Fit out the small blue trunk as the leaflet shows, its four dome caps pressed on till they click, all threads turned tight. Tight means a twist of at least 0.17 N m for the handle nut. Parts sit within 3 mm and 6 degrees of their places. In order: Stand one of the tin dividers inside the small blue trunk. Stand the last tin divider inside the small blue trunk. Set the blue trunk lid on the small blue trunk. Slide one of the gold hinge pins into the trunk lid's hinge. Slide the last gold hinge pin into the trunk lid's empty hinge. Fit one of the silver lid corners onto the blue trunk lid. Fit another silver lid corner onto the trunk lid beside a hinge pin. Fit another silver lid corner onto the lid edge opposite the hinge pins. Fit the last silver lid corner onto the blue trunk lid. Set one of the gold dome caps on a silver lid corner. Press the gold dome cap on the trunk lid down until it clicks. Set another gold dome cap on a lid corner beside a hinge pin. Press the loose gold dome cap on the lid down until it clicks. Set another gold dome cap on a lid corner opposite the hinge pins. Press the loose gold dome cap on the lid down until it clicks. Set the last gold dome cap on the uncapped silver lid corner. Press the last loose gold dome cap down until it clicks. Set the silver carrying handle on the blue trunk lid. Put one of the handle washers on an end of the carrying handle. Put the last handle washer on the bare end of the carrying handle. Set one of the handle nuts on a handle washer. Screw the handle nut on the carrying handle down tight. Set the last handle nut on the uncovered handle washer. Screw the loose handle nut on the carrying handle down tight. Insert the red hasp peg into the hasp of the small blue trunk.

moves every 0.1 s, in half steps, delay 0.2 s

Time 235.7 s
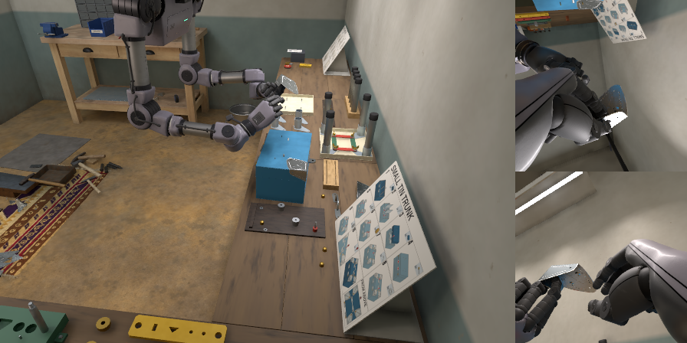C533 R514628567565501576543417465016t515531624i522563625m505563626r489540566l473538559e397628543 L521615592551422462508461592000t515457624i521447625m505447625r488457555l472460551e420628656

B496505500
hold
hold
hold
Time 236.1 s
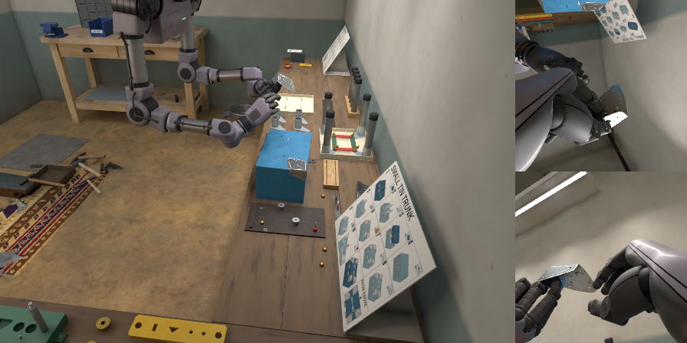C533 R512628570565501576543417465016t515531624i522563625m505563626r489540566l473538559e395628547 L520615595550422462508461592000t515457624i521447625m505447625r488457555l472460551e418628659

hold
R498500500 L498516500
R496500499 L498534500
L498550500
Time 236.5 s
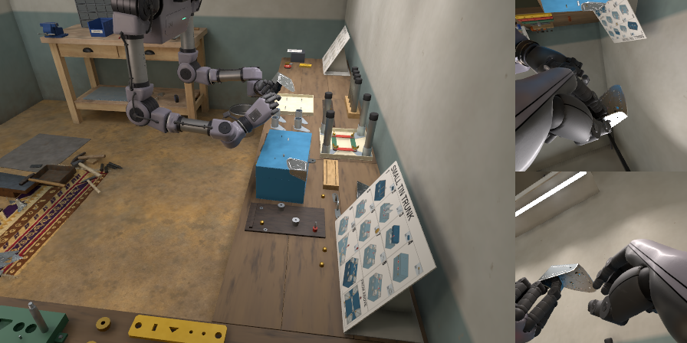C533 R512628570565501576543417465016t515531624i522563625m505563626r489540566l473538559e395628547 L520616595551422462508461592000t515457624i521447625m505447625r488457555l472460551e418628659

R496502499 L498558498
L498552498
L498538498
L498520500
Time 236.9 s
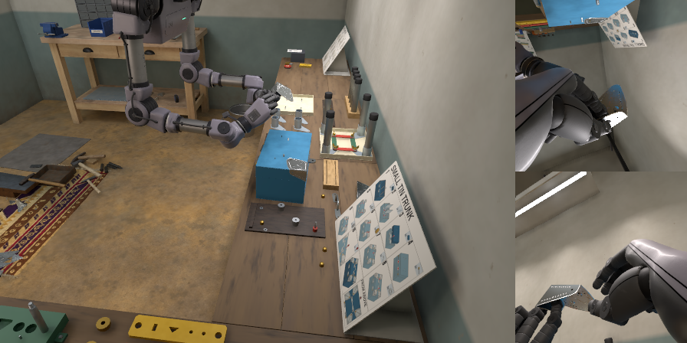C533 R511628570565501576543417465016t515531624i522563625m505563626r489540566l473538559e394628546 L519628595550422463508461592000t515457624i521447625m505447625r488457555l472460551e421628660

hold
hold
hold
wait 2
R502498500 L502500498
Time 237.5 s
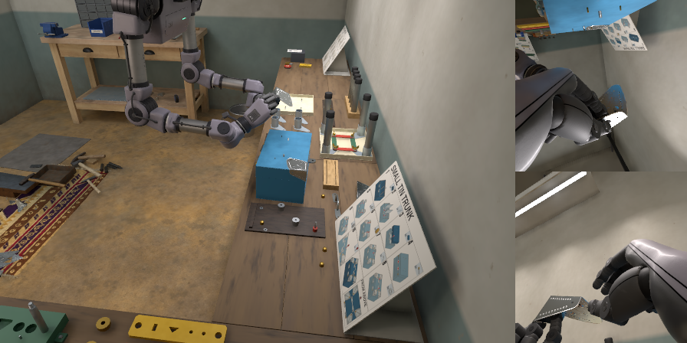C533 R511628570565501576543417465016t515531624i522563625m505563626r489540566l473538559e394628546 L519630595550422462508461592000t515457624i521447625m505447625r488457555l472460551e422628661

hold
hold
hold
R507500513498506500500
R514500528497510503500
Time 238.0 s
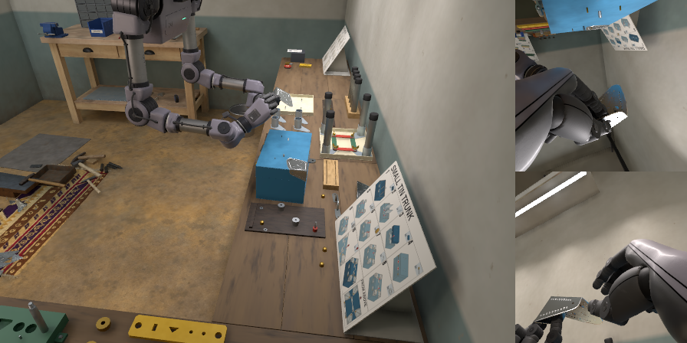C533 R511628570565501576543417465016t515531624i522563625m505563626r489540566l473538559e394628546 L519630595550422462508461592000t515457624i521447625m505447625r488457555l472460551e422628660

R517500531 L500500502
R515500523
R518500516 Li498520490m500512493
R516500517
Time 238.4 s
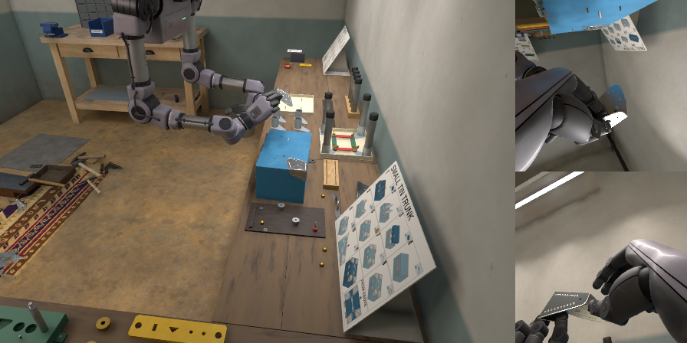C533 R515628576568503573542417464016t515531624i522563625m505563626r489540566l473538559e396628553 L519630595550422462508461592000t515457624i521447625m505447625r488457555l472460551e422628660

R511500512
hold
hold
hold
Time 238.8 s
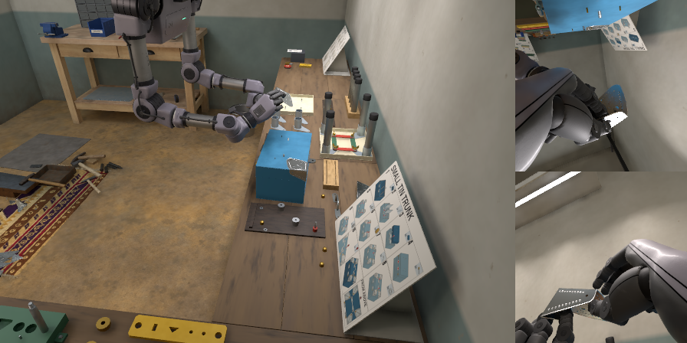C533 R517628578568503573543417464016t515531624i522563625m505563626r489540566l473538559e398628556 L519630595550422462508461592000t515457624i521447625m505447625r488457555l472460551e422628660

Rt500502500m500498500
Rt500506500i500496500m500494500
hold
Rt500505500i500496500m500494500
Rt500505500i500496500m500494500
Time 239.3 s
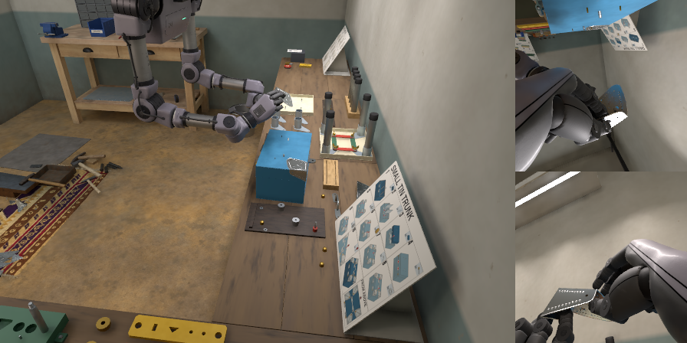C533 R517628578568503573543417464008t515536625i522560625m505558626r489540566l473538559e398628556 L519630595550422462508461592000t515457624i521447625m505447625r488457555l472460551e422628660

Rt500504500i500496500m500494500
Rt500505499i500496500
Rt500500499i500496500m500499499
Ri500496500
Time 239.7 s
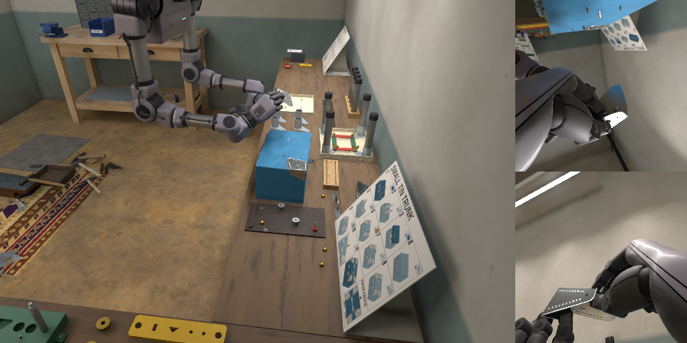C533 R517628578568503573543417464000t515539625i521555625m505553626r489540566l473538559e398628556 L519630595550422462508461592000t515458624i521447625m505447625r488457555l472460551e422628660

Rt501508498i500498499m500495498
Rt502521492i499493496m500489495r500501498l500500498
Rt504531486i499488494m500485492r500500497
R500500500t504532484i499486493m500484490r500500497l500500497
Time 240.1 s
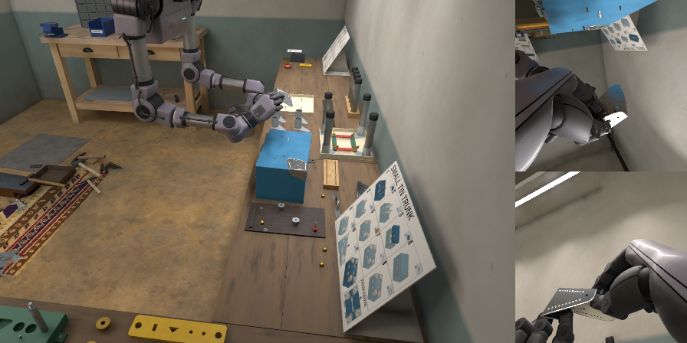C533 R517628578568503573543417464000t515540624i521553625m505552626r489540565l473538559e398628556 L519630595550422462508461592000t515457624i521447625m505447625r488457555l472460551e422628660

Rr500500497 Lt505472486m500512494
Rr500500497l500500498
Rr500500497l500500498
Rr500500497l500500498
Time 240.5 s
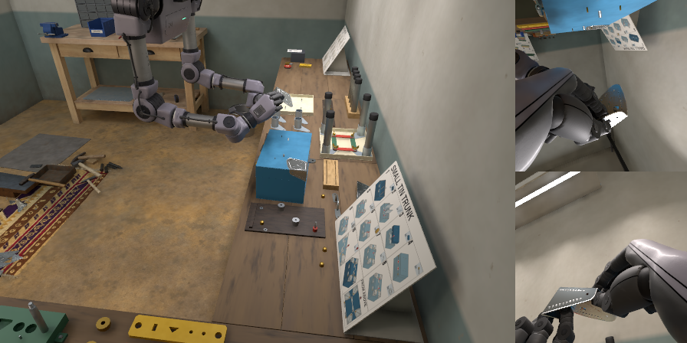C533 R517628578568503573543417464000t515542624i521552624m505552625r489540561l473538556e398628556 L519630595550422462508461592000t515458624i521447625m505447625r488457555l472460551e422628660

Lt503478490i499515493m500509495
Rr500501497l500501498 Lt501492497i500505498m500503498
Lt500501500i500499500m500499500
hold
Rr500501499l500501498 Lt500501500
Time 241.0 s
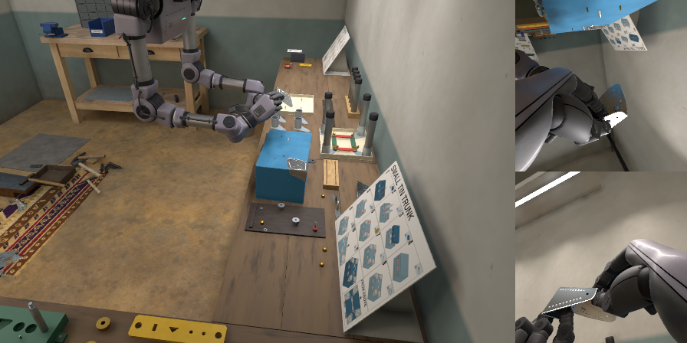C533 R517628578568503573543417464000t515542624i521552624m505552625r488541557l473539553e398628556 L519630595550422462508461592000t515459624i521446626m505446625r488457555l472460551e422628660

Li500500499m500499500
Lt500502500i500498500m500497500
Lt500507500i501493500m500493500r500501503l500501502
Lt500510500i501490500m500491500r500503506l501502505
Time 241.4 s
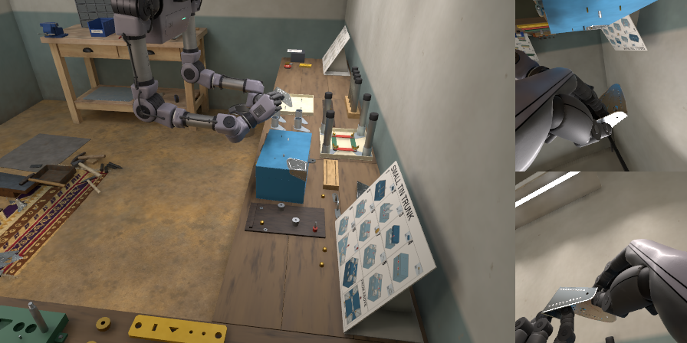C533 R517628578568503573543417464000t515542624i521553624m505552625r488542556l472540551e398628556 L519630595550422462508461592001t515460624i521444625m505444625r488457555l472460551e422628660

Lt500509500i501492500r500502507l501503506
Li500496500r500502506l500502505
Lr500500504l500500504
Lr500500503l500500502
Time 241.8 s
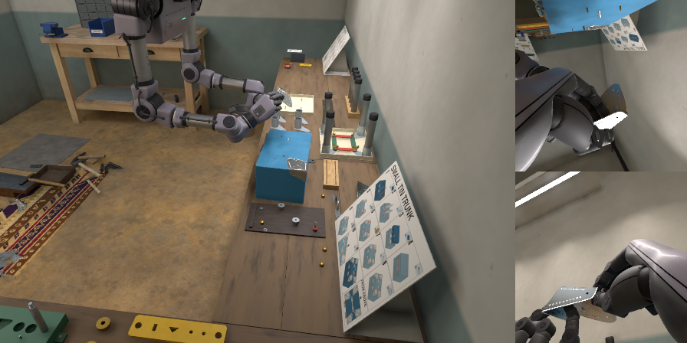C533 R517628578568503573543417464000t515542624i521553624m505552625r488542556l472540551e398628556 L519630595550422462508461592020t515470624i522435625m505436625r489460563l473463557e422628660

Lr500500502
Ll500500501
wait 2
R503496497 L486522511
R506490492 L471542525
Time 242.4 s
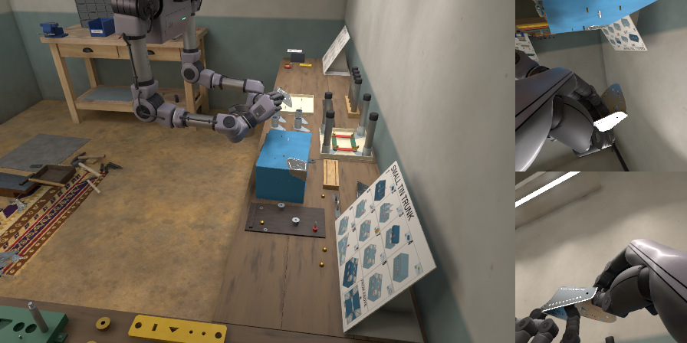C533 R517628578568503573543417464000t515542624i521553624m505552625r488542556l472540551e398628556 L519630595550422462508461592021t515471624i522435625m505435625r489460566l473462560e422628660

R510482481498502498500 L461548548503500495500
R513482475493504497500 L461538562505498487500
R501514485484508491500 L476522559508496470500
R482554502475514487500 L493504541510494455500
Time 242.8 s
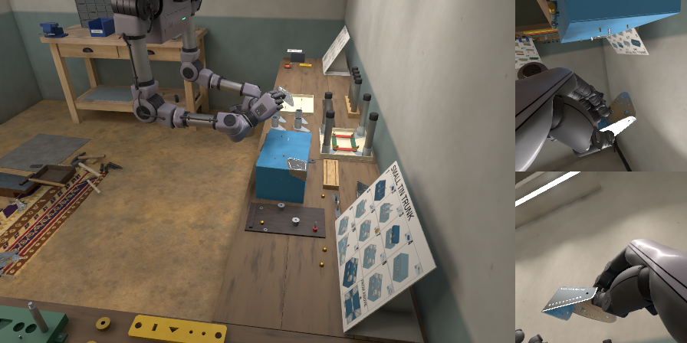C533 R519625574569505572541416466000t515542624i521553624m505552625r488542556l472540551e399628553 L512639604547421461506459591021t515471624i522435625m505435625r489460566l473462560e419628669

R474576512473516488500t506530485m500484491r500501500l500501500 L502494528513494448500
R472576514473514488500 L503492522513496448500
R476568512479510490500 L505490515513496448500
R483558506486506493500 L508488510511496446500
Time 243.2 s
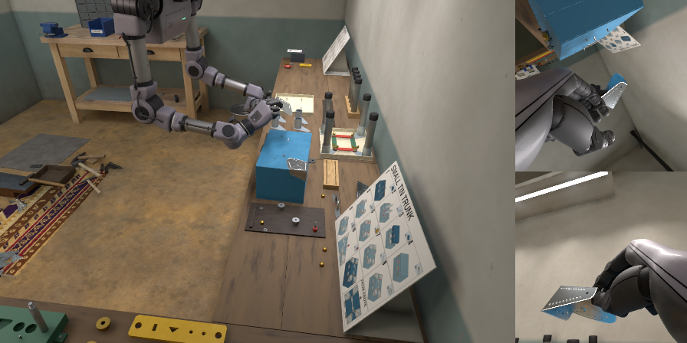C533 R515639576577511563530407479000t515542624i521553624m505551625r488543556l472540551e398628552 L509639611518413455487452587021t515471624i522435625m505435625r489460566l473462560e427627674

R487548499491502496500 L510488506510496444500
R490536494 L509490504509498447500
R490520500 L508490500509498447500
R492500508 L510488498507498447500
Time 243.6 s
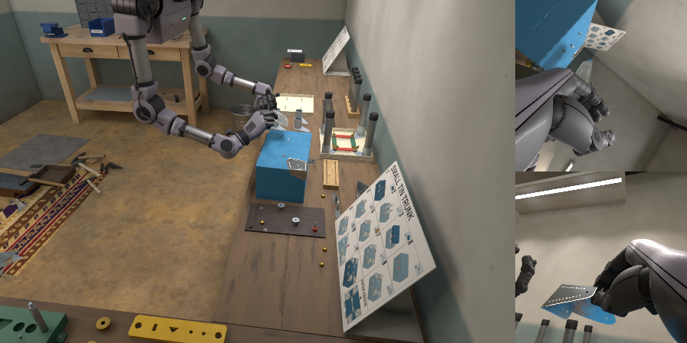C533 R512650576579513559526405485000t516542624i521553625m505551625r488543556l472540551e400628551 L510636612484416448465455582021t515471624i522435625m505435625r489460566l473462560e438626675

R492494512 L509488496506500445500
R492492512 L510488492507500447500
R490494512 L510490490507500447500
R491496514 L510492488504502446500
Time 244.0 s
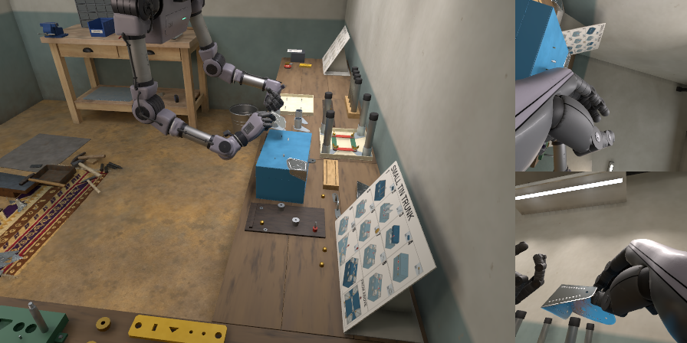C533 R510649578579513560526405485000t516542624i521553625m505551625r488543556l472540551e398628553 L511635611453432444449469580021t515471624i522435625m505435625r489460566l473462560e448624673

R493498514 L509494486504502446500
R492500512 L509494484503502448500
R492502510 L508496482502504446500
R494504510 L510500479502504446500
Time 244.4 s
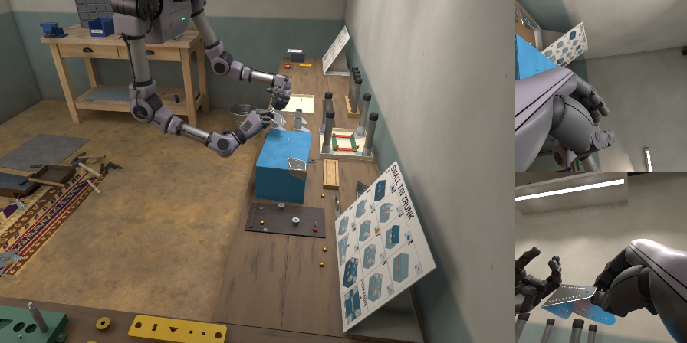C533 R508649581579513560526405485000t516542624i521553625m505551625r488543556l472541551e396628555 L512634608430458442441489580021t515471624i522435625m505435625r489460566l473462560e457621670

R496506509 L511502477502502444500
R497510507 L511504477500502445500
R499512504 L511508477500504447500
R501514504 L513510475500504447500
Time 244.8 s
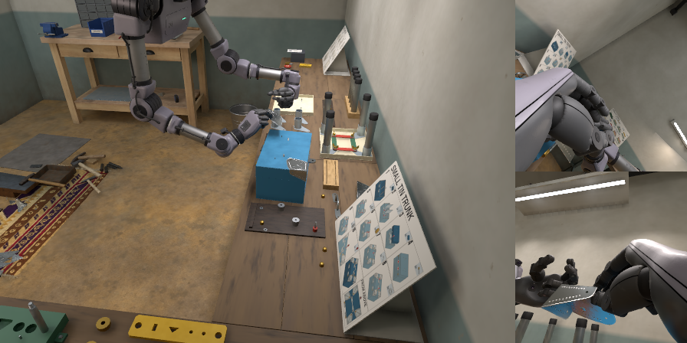C533 R507650582579513560526405485000t516542624i521553625m505551625r488543556l472541551e396628556 L513636604418490444443512581021t515471624i522435625m505435625r489460566l473462560e465618665

R502516502 L514512472500504445500
R504518499 L514514472500504445500
R505520495 L516516470498506445500
R506522492t504530485i499485493 L518518469498506445500
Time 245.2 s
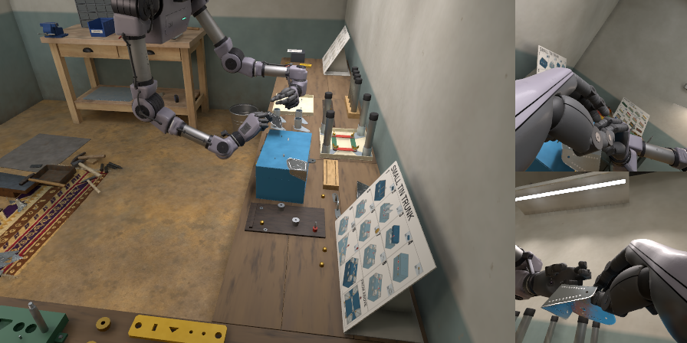C533 R507654583579513560526405485000t516542624i521553625m505551625r488543556l472541551e398628556 L516640598419524446455534583021t515471624i522435625m505435625r489460566l473462560e470615658

R509522494 L517520467498504447500
R509524494 L520522469498504447500
R508522492 L522520469498506445500
R508518490 L526520468498506445500
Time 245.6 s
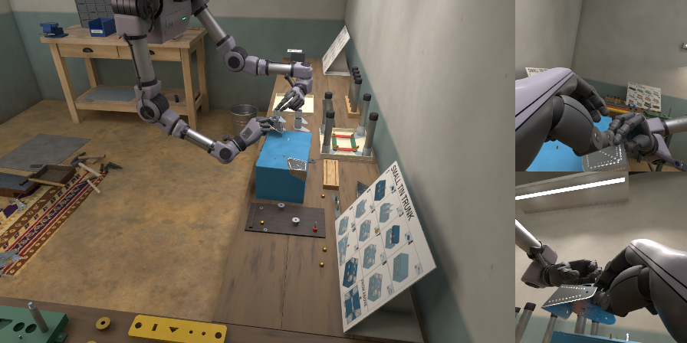C533 R509659582579512560526405485000t515542624i521553625m505551625r488543556l472541551e404628554 L521646591433553449476550583021t515471624i522435625m505435625r489460566l473462560e474612651

R505512495 L525522466498506445500
L524520468498506447500
L521518475499504457500
L518514480497504470500
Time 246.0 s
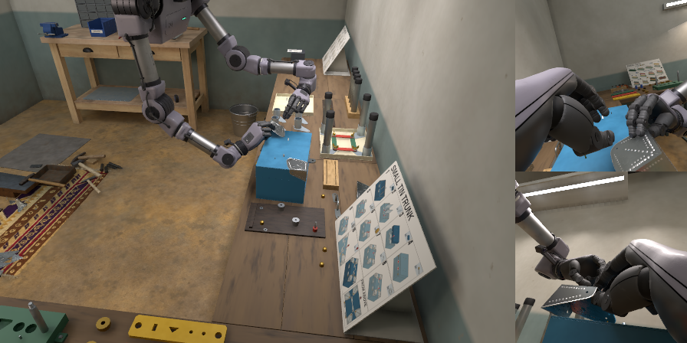C533 R510662580579513560526405485000t515542624i521553625m505551625r488543556l472541551e408628552 L527651584457575450501556583021t515471624i522435625m505435625r489460566l473462560e476609645

L510508488498502484500
hold
hold
hold
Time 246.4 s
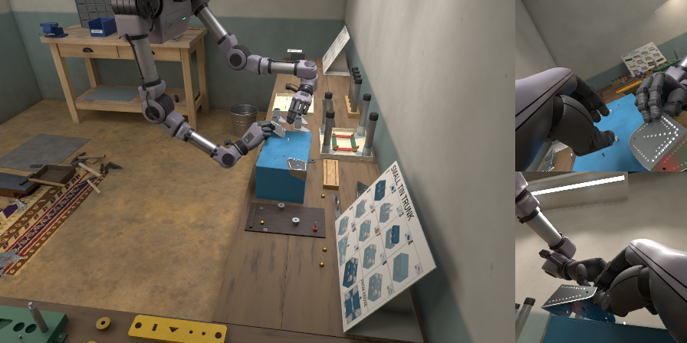C533 R510662580579513560526405485000t515542624i521553625m505551625r488543556l472541551e407628552 L530653581467580450511556582021t515471624i522435625m505435625r489460566l473462560e476608643

R500500500500500498500
R500500498497500495500
R500500498494500493500
R502502498494498493500
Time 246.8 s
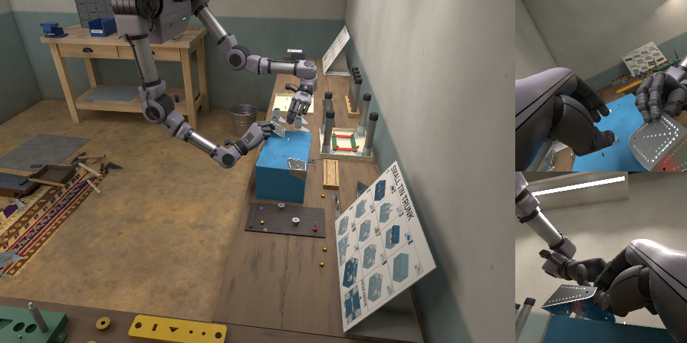C533 R510662580579512560525404486000t515542624i521553625m505551625r488543556l472541551e408628552 L530653581467580450511556582021t515471624i522435625m505435625r489460566l473462560e476608643

R502502500495498495500
R502502500497500495500
R500502500496500493500
R500502498494498493500
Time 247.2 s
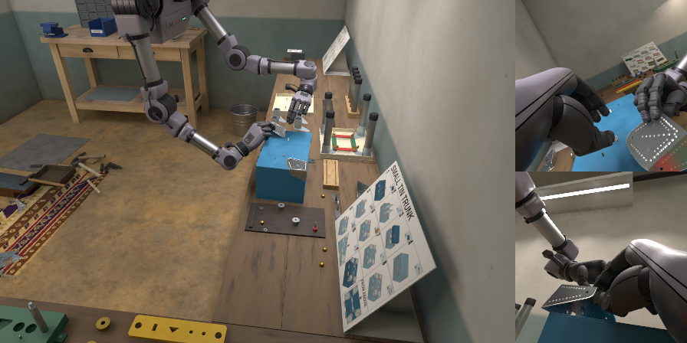C533 R510662580580510560520403490000t515542624i521553625m505551625r488543556l472541551e411627550 L530653581467580450511556582021t515471624i522435625m505435625r489460566l473462560e476608643

R502502498
R500504500
R498506500
R500506500
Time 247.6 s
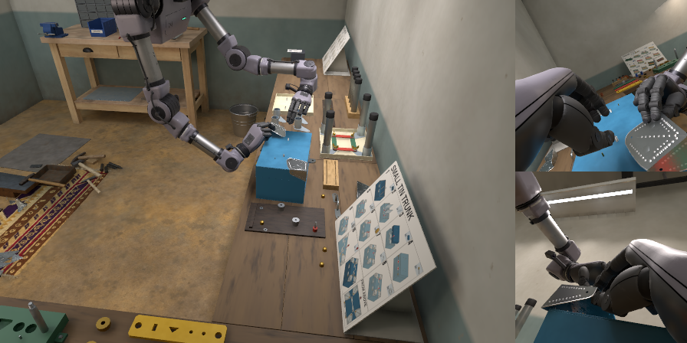C533 R510663580579510560517402493000t515542624i521553625m505551625r488543556l472541551e413627549 L530653581467580450511556582021t515471624i522435625m505435625r489460566l473462560e476608643

R502506500
R502506500
hold
hold
